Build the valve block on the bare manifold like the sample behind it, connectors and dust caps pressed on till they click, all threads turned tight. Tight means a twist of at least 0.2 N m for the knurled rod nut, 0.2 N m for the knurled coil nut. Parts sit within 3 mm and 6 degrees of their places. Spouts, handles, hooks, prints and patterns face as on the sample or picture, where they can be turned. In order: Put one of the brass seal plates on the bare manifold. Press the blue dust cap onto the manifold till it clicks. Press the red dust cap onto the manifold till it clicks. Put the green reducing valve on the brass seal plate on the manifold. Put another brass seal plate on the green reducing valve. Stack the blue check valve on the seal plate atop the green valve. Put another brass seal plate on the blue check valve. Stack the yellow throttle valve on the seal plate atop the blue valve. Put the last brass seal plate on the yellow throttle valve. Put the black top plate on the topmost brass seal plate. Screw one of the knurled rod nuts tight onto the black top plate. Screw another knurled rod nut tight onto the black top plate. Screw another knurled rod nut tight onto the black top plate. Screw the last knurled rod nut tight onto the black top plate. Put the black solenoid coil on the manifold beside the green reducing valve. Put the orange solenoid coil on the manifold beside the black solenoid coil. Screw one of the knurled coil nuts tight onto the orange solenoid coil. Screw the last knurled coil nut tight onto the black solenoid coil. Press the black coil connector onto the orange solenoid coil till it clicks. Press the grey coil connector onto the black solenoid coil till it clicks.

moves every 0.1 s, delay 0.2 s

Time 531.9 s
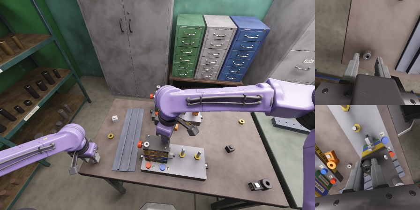C548 R509622314500600500449500414020e588550294 L424659305500600500600500497037e367580248

R500499500500541500500
R500499500500523500500
hold
hold
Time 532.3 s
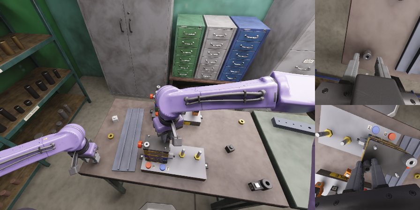C548 R509622314500600499407500464020e585542291 L424659305500600500600500497037e367580248

R500499500500502500500
hold
hold
R500499500500523500500e496492497
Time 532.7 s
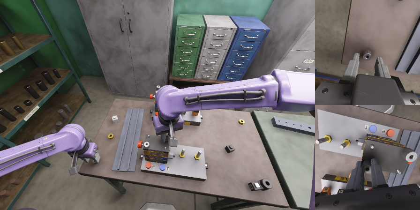C548 R509622314500600499404500473019e585541291 L424659305500600500600500497037e367580248

R500499500501546499500e492482492
R501500499501564499500
R501500499501568499500e483472486
R500499499500557500500
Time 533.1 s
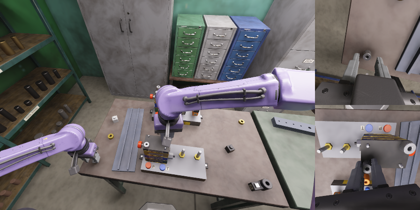C548 R508622314500600500400500502020e584539290 L424659305500600500600500497037e367580248

R500499500500541500500
R501499501500524500500
hold
hold
